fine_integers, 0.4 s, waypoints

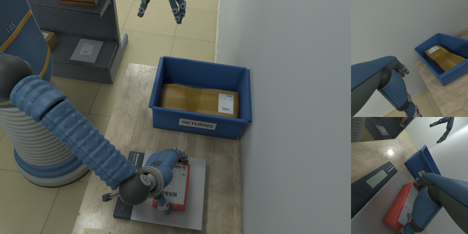R 884 -471 91, 41 -6 -91, 0 100 -6, 154, tips 26 -22 193, 36 176 193, 7 170 199, -22 169 193. L 722 253 289, 0 0 -100, -100 0 0, 154, tips 26 17 196, 37 -167 198, 7 -168 200, -22 -169 194. Camera 880 -806 1016, -1 57 -82, 99 13 7
88382,-47139,9077,-168,27164,-858,15360,2640,-2204,19308,3647,17594,19268,727,16997,19919,-2223,16869,19341,72178,25334,28918,22205,-22207,-44,15360,2649,1730,19639,3707,-16706,19849,707,-16768,19955,-2203,-16856,19366

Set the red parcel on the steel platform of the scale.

88384,-47221,8818,-9,27194,-805,15360,2677,-3378,18581,3633,18499,18465,726,18751,18630,-2230,18413,18283,72215,25317,28909,22211,-22206,-25,15360,2649,1730,19639,3707,-16706,19849,707,-16768,19955,-2204,-16856,19366
